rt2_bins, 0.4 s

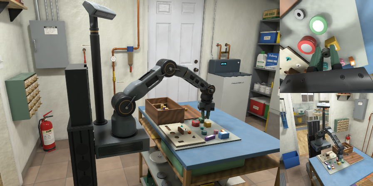R 616 53 77, 0 0 -100, 94 -34 0, 20. Base. Camera -107 -965 561, 25 93 -26, 96 -26 -1

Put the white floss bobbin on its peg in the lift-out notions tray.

0 55 110 121 128 128 128 254 128 128 128
